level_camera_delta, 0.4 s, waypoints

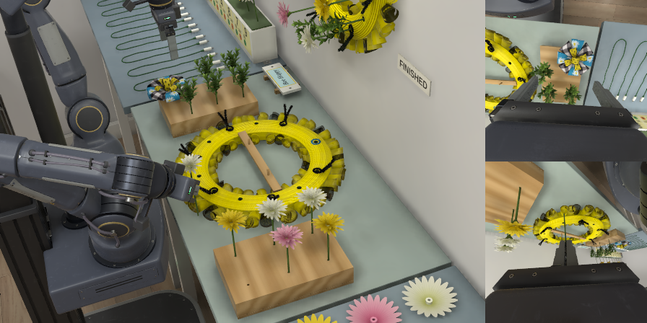R -203 940 1140, 34 70 62, -87 0 49, 2. L -295 901 1723, 0 100 0, -32 0 95, 110. Base. Camera 1136, -6 61 79, 99 10 0

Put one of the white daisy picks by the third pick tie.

R516527641504453500498 L501500500500500500500 B500500500
